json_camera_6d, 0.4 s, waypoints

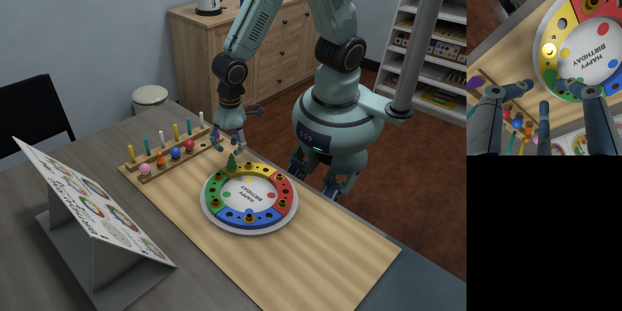R -9 -27 1023, 0 78 63, -34 59 -73, 40, tips 0 -28 146, 24 14 146, -24 14 146. Base. Camera 744, 0 -78 -63
{"arm": {"position": [-0.009, -0.027, 1.023], "rotation": [0.940, 0.214, -0.267, -0.342, 0.589, -0.732], "gripper": 0.040, "thumb": [0.000, -0.028, 0.146], "index": [0.024, 0.014, 0.146], "middle": [-0.024, 0.014, 0.146]}, "base": [0.000, 0.000, 0.000]}

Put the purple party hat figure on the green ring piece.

{"arm": {"position": [-0.056, -0.123, 1.136], "rotation": [0.991, -0.086, 0.100, 0.132, 0.624, -0.770], "gripper": 0.044, "thumb": [0.000, -0.030, 0.146], "index": [0.026, 0.015, 0.146], "middle": [-0.026, 0.015, 0.146]}, "base": [0.000, 0.000, 0.000]}
